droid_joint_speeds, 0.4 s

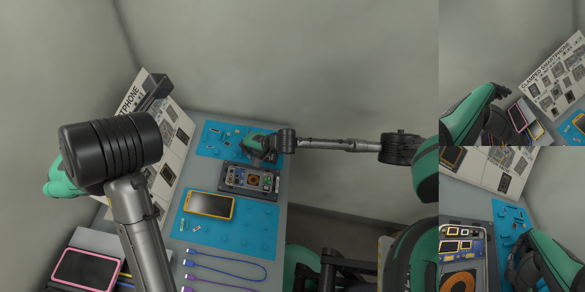R joints -3 41 -8 116 11 -74 52, 440 -336 852, 1 0 -100, 89 -46 0, 3, tips 17 33 106, 18 59 108, 7 43 73, -10 40 66, -21 39 59. L joints 90 9 -46 70 39 -103 39, 603 40 1253, 0 0 -100, -100 0 0, 96, tips 15 12 123, 21 -106 124, 4 -106 125, -13 -107 122, -28 -104 102. Torso joints 323. Base. Camera 377 127 1617, 20 -51 -84, -94 -35 -1

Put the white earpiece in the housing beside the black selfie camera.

[0.05, 0.05, 0.03, 0.08, 0.13, -0.06, -0.10, 1.00, -0.002, 0.003, 0.000, 0.001, -0.002, 0.001, 0.000, 0.000, -0.006, 0.000, 0.000, -0.007, -0.001, 0.000, -0.008, 0.00, 0.00, 0.00, 0.00, 0.00, 0.00, 0.00, 0.00, 0.000, 0.000, 0.000, 0.000, 0.000, 0.000, 0.000, 0.000, 0.000, 0.000, 0.000, 0.000, 0.000, 0.000, 0.000, 0.000, 0.000, 0.000, 0.000]
